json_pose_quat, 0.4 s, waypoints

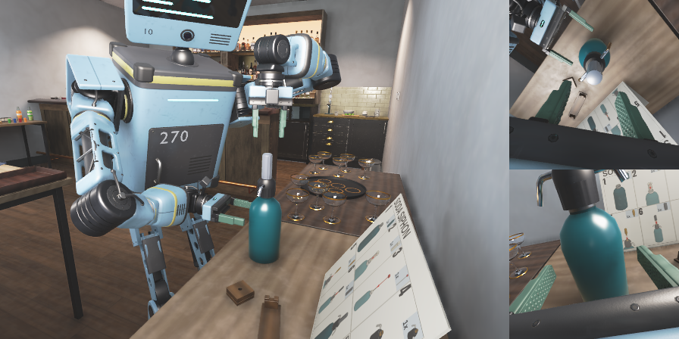R 329 62 134, 84 53 -8, 54 -84 0, 110. L 378 92 381, -1 0 -100, 60 80 -1, 60. Base. Camera 918 -438 480, -72 64 -26, 66 75 2
{"right": {"position": [0.329, 0.062, 0.134], "rotation": [0.190, -0.705, -0.204, -0.653], "gripper": 0.110}, "left": {"position": [0.378, 0.092, 0.381], "rotation": [0.004, -0.315, -0.949, 0.002], "gripper": 0.060}, "base": [0.000, 0.000, 0.000]}

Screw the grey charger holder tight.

{"right": {"position": [0.308, 0.047, 0.138], "rotation": [0.191, -0.704, -0.204, -0.653]}}
